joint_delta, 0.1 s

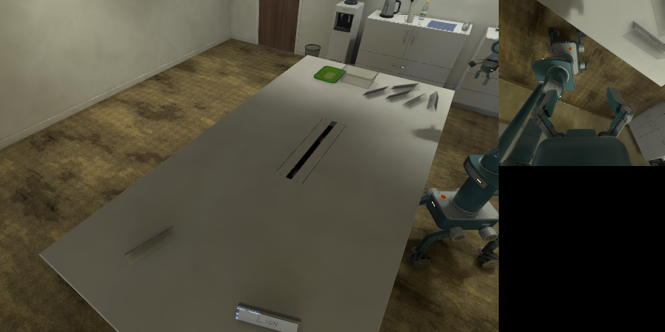R joints 40 -12 87 0 105 -40, 252 -191 300, 0 0 -100, 0 -100 0, 70. Base. Camera 1527 1313 1044, 1 -73 -68, -100 -1 0

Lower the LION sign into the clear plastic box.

B532543482
